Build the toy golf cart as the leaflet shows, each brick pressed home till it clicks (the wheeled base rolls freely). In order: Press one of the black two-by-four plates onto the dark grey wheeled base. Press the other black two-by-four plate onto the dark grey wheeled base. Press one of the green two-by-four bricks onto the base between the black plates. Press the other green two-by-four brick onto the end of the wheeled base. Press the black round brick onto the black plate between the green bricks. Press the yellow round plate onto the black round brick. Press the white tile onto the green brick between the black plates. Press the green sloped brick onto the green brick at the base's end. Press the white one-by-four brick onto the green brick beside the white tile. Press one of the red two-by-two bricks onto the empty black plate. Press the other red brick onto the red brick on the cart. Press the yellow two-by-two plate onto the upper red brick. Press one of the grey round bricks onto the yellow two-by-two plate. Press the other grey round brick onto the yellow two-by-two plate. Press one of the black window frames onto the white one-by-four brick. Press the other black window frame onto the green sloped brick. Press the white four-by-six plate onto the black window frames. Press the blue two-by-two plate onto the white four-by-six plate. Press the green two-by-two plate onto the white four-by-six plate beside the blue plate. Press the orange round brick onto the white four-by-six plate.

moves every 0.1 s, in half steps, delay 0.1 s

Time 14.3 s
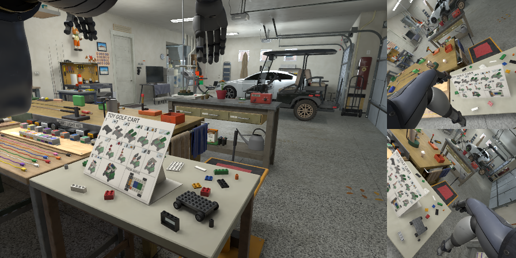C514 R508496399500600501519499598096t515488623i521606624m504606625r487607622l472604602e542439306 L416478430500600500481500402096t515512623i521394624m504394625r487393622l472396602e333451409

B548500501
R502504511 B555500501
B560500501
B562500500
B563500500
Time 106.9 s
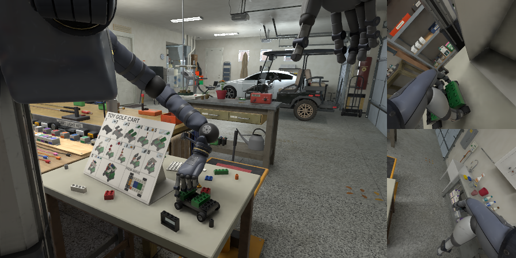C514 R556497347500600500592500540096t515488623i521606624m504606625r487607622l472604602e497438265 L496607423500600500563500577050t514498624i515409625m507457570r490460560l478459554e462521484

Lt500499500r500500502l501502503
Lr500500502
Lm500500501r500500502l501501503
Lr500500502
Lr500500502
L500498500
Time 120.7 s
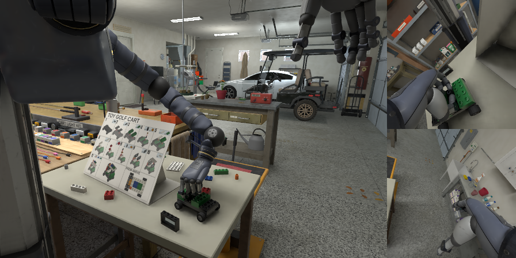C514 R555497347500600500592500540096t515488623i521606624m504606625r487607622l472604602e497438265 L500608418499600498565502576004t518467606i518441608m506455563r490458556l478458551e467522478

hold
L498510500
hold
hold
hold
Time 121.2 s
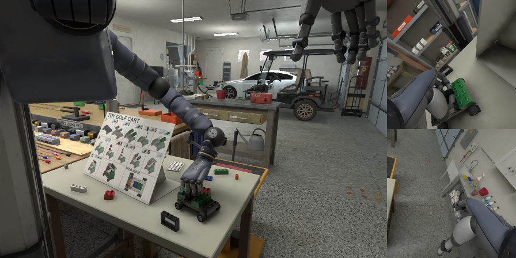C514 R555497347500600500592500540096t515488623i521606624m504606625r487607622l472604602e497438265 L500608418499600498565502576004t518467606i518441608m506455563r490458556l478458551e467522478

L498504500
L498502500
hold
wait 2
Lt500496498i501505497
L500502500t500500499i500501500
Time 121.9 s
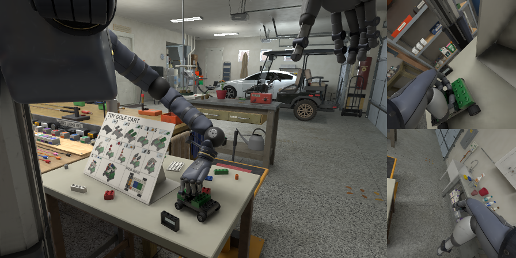C514 R555497347500600500592500540096t515488623i521606624m504606625r487607622l472604602e497438265 L500608418499600498565502576004t518467606i518441608m506455563r490458556l478458551e467522478

Lt500502500i500499500
Lt500503500i500497500
Lt500504501i500496500
L498500500t500507502i499493500m500501503r500501502l500501501
Lt500504500m500501506r500503503l501502505
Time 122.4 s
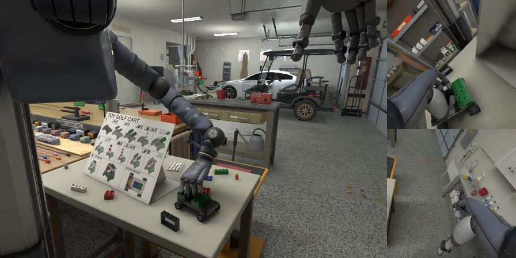C514 R555497347500600500592500540096t515488623i521606624m504606625r487607622l472604602e497438265 L500609418499600498565502576009t518470606i518438608m506455563r490458556l478458551e467522478

Lm500500506r500501506l500501503
Lm500500506r500500504l501502503
Lm500501505r500500503l501502503
Lm500501504r500500502
Lr500500502
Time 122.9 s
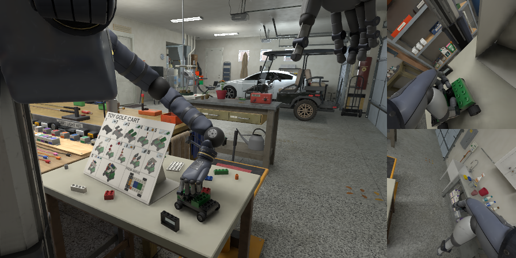C514 R555497347500600500592500540096t515488623i521606624m504606625r487607622l472604602e497438265 L500608418499600498565502576015t518474606i517432608m506456571r490460562l479461555e467522478

Lr500500502l500500502
Lr500500502
L500496500r500500502
L500488500l500499501
L503472507498496502500
L505454517493492505500e495478528
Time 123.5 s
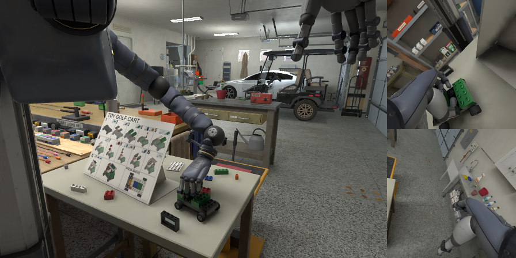C514 R556497347500600500592500540096t515488623i521606624m504606625r487607622l472604602e497438265 L500607418499600498565502576015t518474606i517432608m506457574r490460566l479461559e467522479

L504442547484482511500e473474548
L497438585471468517500e441480569
L482448615464458518500e411486578
L465466628467454515500e394490573
L451482629470454511500e388490562
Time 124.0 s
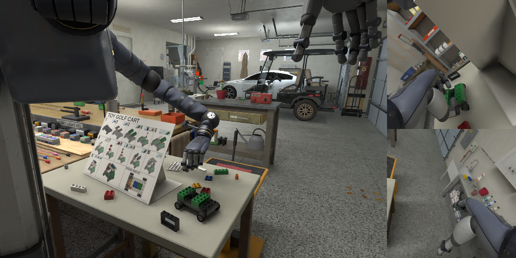C514 R556497346500600500592500540096t515488623i521606624m504606625r487607622l472604602e497438265 L499593433491597478545524586015t518474606i517432608m506457574r490460566l479461559e455516493

L440492623474454508500e387488551
L431498618479458504500e391486540
L425504613484460501500e401482529
L422508610486464500500e411480521
L416510607490466498500e420482514
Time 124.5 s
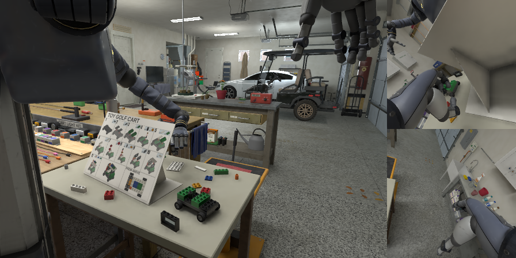C514 R556497347500600500592500540096t515488623i521606624m504606625r487607622l472604602e497438265 L483590466500589454506546589015t518474606i517432608m506457574r490460566l479461559e425512506

L413512601492468499500e424490505
L410514596494470499500e428500495
L405516591498472500500e431508488
L402516586502474500500e438512485
L396518581504478501500e446514482
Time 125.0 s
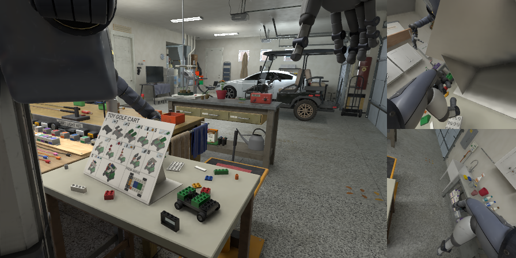C514 R555497347500600500592500540096t515488623i521606624m504606625r487607622l472604602e497438265 L456593496518585451479552583015t518474606i517432608m506457574r490460566l479461559e405511507

L395518577506480501500e454516482
L393520568510482504500e462516483
L388522562511484506500e472510485
L385522551515486509500e472504487
L383524540518490511500e468496488
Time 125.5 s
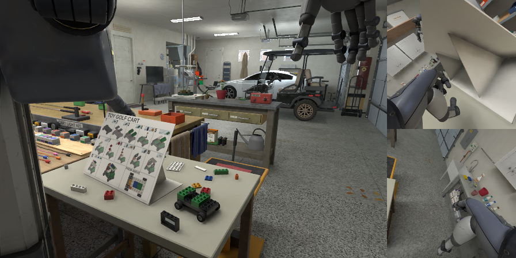C514 R555497347500600500592500540096t515488623i521606624m504606625r487607622l472604602e497438265 L426599515523589462462545581015t518474606i517432608m506457574r490460566l479461559e393514502

L380526526526494515500
L379526509531494520500
L390520493533494522500
L410516478531494522500
L436512472525494519500
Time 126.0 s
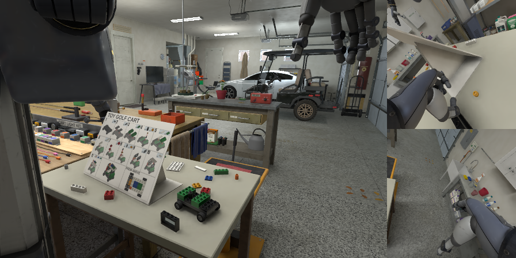C514 R555497347500600500592500540096t515488623i521606624m504606625r487607622l472604602e497438265 L394605520510599488451515586015t518474606i517432608m506457574r490460566l479461559e378504501

L459508477518492515500
L480504484510494510500
L493502493
hold
L498500500500500500500
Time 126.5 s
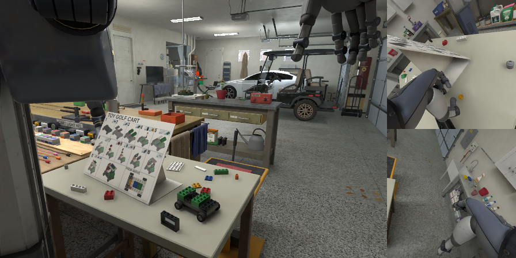C514 R556497347500600500592500540096t515488623i521606624m504606625r487607622l472604602e497438265 L387607516501600500447500585015t518474606i517432608m506457574r490460566l479461559e375490503

L498500500
hold
hold
Le489504492
Le480510486
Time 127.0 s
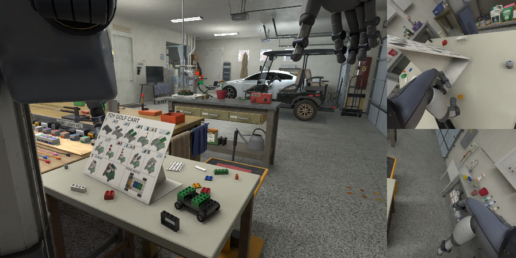C514 R556497347500600500592500540096t515488623i521606624m504606625r487607622l472604602e497438265 L387607516501600500447500585015t518474606i517432608m506457574r490460566l479461559e374490503

Le478510484
Le479510482
Le481510482
hold
hold
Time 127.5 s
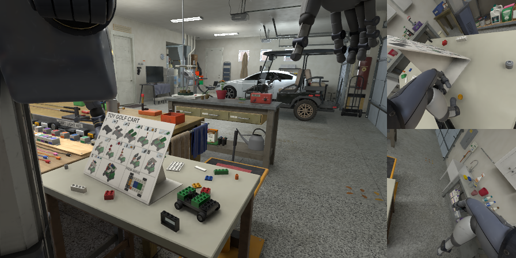C514 R555497347500600500592500540096t515488623i521606624m504606625r487607622l472604602e497438265 L386607516501600500447501585015t518474606i517432608m506457574r490460566l479461559e369493499

hold
L500512502
L500526502500500502500e495536483
L500536500e496548477
L500542500e504554478
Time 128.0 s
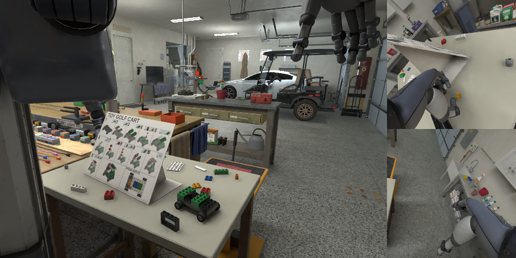C514 R555497347500600500592500540096t515488623i521606624m504606625r487607622l472604602e497438265 L387611516500600500447500585015t518474606i517432608m506457574r490460566l479461559e368497497

L500540498
L500534498
L500522500
L500510500
hold
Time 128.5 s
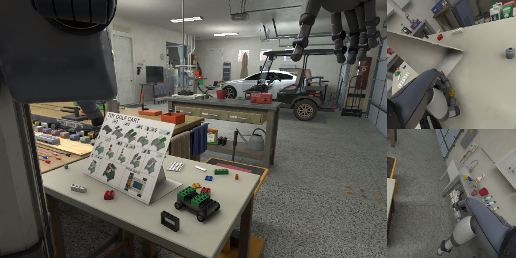C514 R556497347500600500592500540096t515488623i521606624m504606625r487607622l472604602e497438265 L387619516500600500447500585015t518474606i517432608m506457574r490460566l479461559e370509493

hold
Lt500496500i501504500
Lt500495500i501505500
Li500505500
Li500505500
L500500500t500498500i500505500
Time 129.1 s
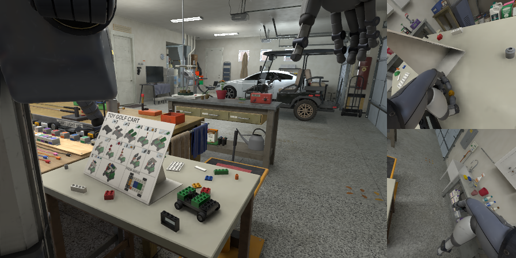C514 R555497347500600500592500540096t515488623i521606624m504606625r487607622l472604602e497438265 L386620516500600500447500585009t518470606i518436608m506457574r490460566l479461559e370509493

Lt500498500i501505500
Lt500497500i501505500
Lt500500499i500502499
Lt500497498i500503497m500500497r500500497l500500498
Ll501500497
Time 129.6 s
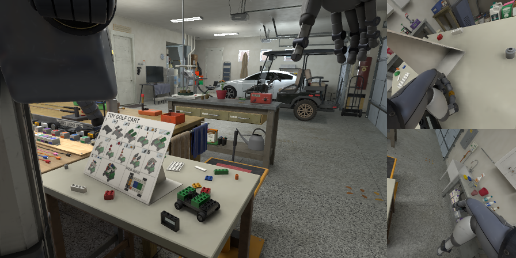C514 R555497347500600500592500540096t515488623i521606624m504606625r487607622l472604602e497438265 L386619516500600500447500585005t518468606i518442608m506457574r490460566l479461559e370509493

Lt500495499i501505498m500500497r500500497
Lt500497499m500500497r500500497l501499497
Lt500499500i501504499m500500497r500500497
Lt500498499i501504498m500500497r500500497l500500498
L500502500t500499499r500499498l500499498
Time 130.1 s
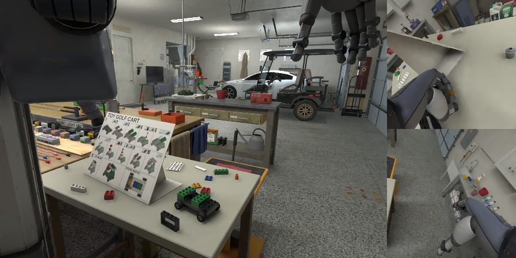C514 R555497347500600500592500540096t515488623i521606624m504606625r487607622l472604602e497438265 L387619516500600500447500585004t518467606i518441608m507456568r490460561l479460555e370509493

hold
L502494500t500498499
L504484501500498502500i500505498m500499499r499499499
L518470503493492503500t500499499i500503498r499499500
L538458505483486505500i500503499m500500501l500501501
L572446508470476507500r500500501
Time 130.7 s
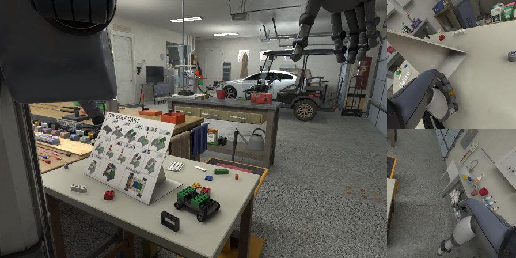C514 R555497347500600500592500540096t515488623i521606624m504606625r487607622l472604602e497438265 L388616516498600498445501583004t518467607i518441608m507456566r490459559l479459553e370506494

L604440510460468507500
L619444507460466507500
L624454501466466506500e538518515
L625458495473468505500e532510514
L625460492479468506500e523502510
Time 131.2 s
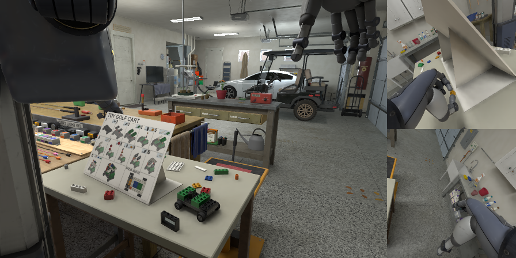C514 R556497347500600500592500540096t515488623i521606624m504606625r487607622l472604602e497438265 L415601516497594466424520561004t518467606i518442608m507456567r490459560l478460554e379508499

L624464485486468508500e512494510
L625466481492468509500e508488510
L626468473498466514500t500498499i501504498e506482511
L626470467501466518500m500500499r500499499l500499499e510478514
L625474459506466521500t500497498i501505497m500499498r500499498e519476520
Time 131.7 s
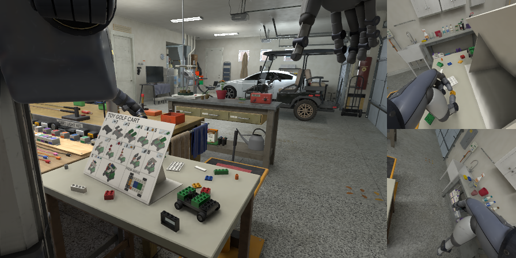C514 R555497347500600500592500540096t515488623i521606624m504606625r487607622l472604602e497438265 L450591512501589455407518533004t518467606i518442608m507456567r490459560l478460554e383506502

L620476452510466526500t500496497m500500497r500499498l500499498
L607480448512470526500m500500497r500499498
L593482447514474527500t500496498m500499498r500499498l500500498
L580484449512476526500
L567488453510478524500
